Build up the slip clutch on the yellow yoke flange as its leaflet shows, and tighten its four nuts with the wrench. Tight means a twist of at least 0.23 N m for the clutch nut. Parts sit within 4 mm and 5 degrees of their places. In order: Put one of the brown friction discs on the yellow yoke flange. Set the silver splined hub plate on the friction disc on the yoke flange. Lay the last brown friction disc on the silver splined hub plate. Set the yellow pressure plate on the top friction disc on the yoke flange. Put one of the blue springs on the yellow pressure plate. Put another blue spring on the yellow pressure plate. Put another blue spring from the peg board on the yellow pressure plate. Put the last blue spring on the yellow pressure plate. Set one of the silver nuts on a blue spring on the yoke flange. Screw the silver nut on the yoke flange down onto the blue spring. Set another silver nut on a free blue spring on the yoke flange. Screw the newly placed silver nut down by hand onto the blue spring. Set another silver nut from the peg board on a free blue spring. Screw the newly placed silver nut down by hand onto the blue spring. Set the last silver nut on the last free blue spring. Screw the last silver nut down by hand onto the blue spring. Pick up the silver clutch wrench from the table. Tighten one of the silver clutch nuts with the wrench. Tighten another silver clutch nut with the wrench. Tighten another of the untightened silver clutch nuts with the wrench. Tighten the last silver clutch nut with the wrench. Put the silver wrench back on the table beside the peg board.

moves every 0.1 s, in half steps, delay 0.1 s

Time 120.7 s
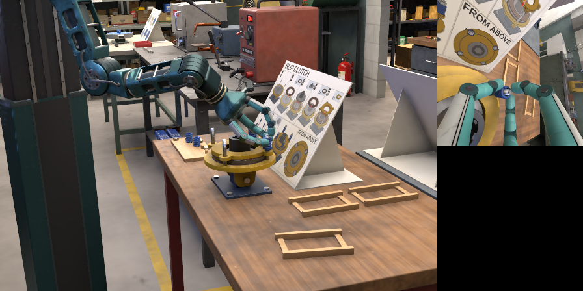C517 R528594581576559471498458409020t500478652i509505648m481511652e424558607

R500500500t500495499i508504501m495503499
Rt500493500i512507503m494504500
Ri512507503
Ri509505503
Ri506503502
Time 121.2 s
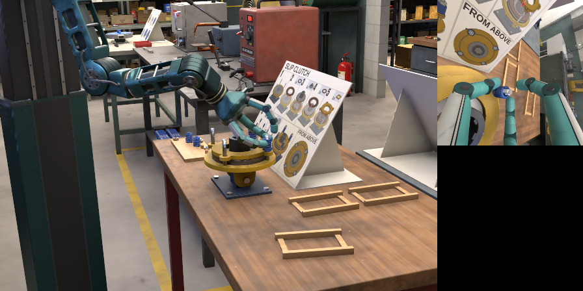C517 R528594581576559471498458409037t500471652i520511650m475514652e424558607

hold
hold
R498494501
R497486502
R491468504
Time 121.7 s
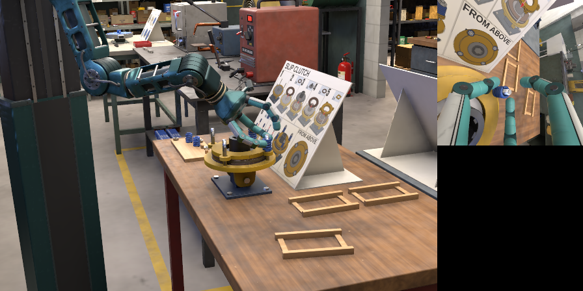C517 R528593581576559471498458409043t500470652i525515652m474515652e424558607

R484450509
R472436533500498500500
R464432562500494500500
R463452590500492500500
R462480610500492500500
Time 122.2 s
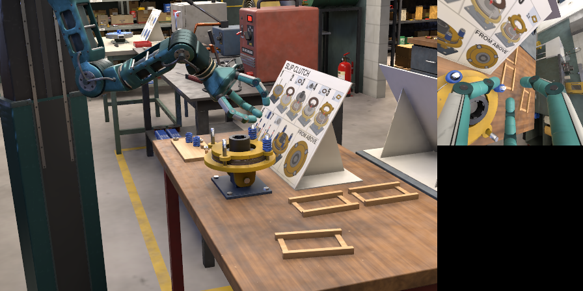C517 R521578591576559473500458409043t500470652i525515652m474515652e420559610

R460502617500492500500
R457514617502492499500
R454520612502492499500
R448526608502492499500
R445530603502492499500
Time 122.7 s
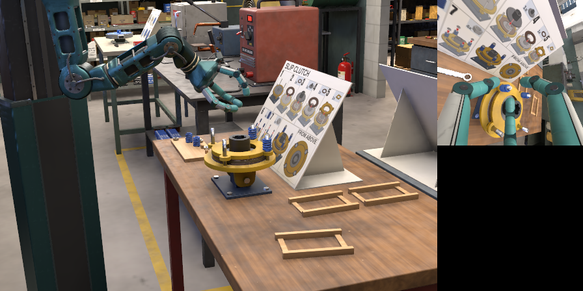C517 R510581622578559479506459409043t500470652i525515652m474515652e406562617

R441530601500492500500
R438532598500492500500
R433536595502492499500
R430538590503492500500
R427538587501492502500
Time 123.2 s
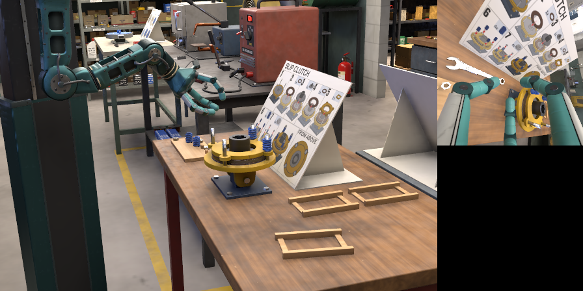C517 R493590650580558484512459410043t500470652i525515652m474515652e393562614

R423538585500492500500
R422540583502492499500
R423540580502492499500
R422542576501494502500
R423544575501494502500
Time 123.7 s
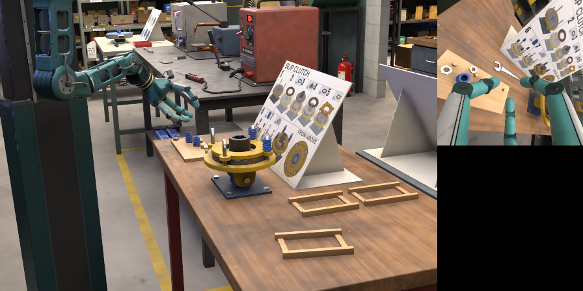C517 R473600672581557489517458411043t500470652i525515652m474515652e393561607

R430544567502492499500
R454536549502492499500
R479526528501494502500
R494516512
R498506504
